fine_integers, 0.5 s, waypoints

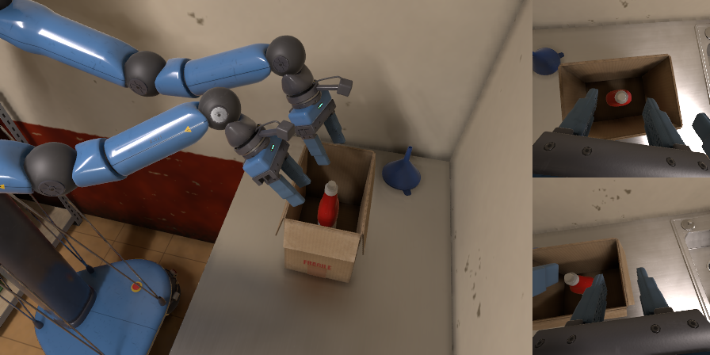R 793 79 1244, 68 -8 -73, -1 -99 10, 44. L 833 210 1239, 48 -14 -87, -29 -96 0, 64. Camera 888 -403 1865, -21 61 -76, 96 27 -4
79256,7867,124361,28343,407,11030,4377,83250,20950,123896,29322,-4295,7806,6430

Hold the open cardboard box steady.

79234,7824,118428,28342,411,11029,4377,83207,20927,117988,29321,-4326,7816,6430
